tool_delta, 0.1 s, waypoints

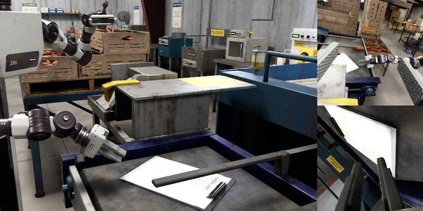R -111 449 943, 85 52 3, -50 80 34, 24. L -254 14 1471, 22 7 -97, -98 3 -22, 104. Camera 520, 0 27 96, 100 -1 0

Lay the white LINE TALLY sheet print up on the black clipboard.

R480455463501500500541 L499498500
